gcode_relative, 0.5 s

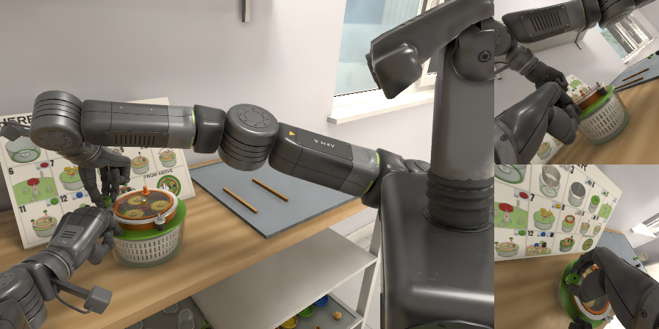R 646 -62 130, 0 0 -100, 22 -98 0, 15, tips 14 30 124, 23 61 125, 7 59 125, -10 42 56, -22 42 51. L 578 -8 96, 15 -75 -64, -12 63 -77, 0, tips 21 -44 80, 17 -51 125, 6 -44 74, -10 -40 66, -22 -39 60. Base. Camera 182 385 467, 30 -86 -40, -94 -34 2

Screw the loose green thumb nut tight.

T1 G91 G1 X0.3 Y-0.3 Z0.1 A0.0 B0.0 C27.1 S25.4
T1 M100 (thumb) -2.1 -19.7 4.3
T1 M100 (index) 0.6 13.0 2.8
T1 M100 (middle) 0.5 14.0 3.4
T1 M100 (ring) 0.0 -0.6 1.2
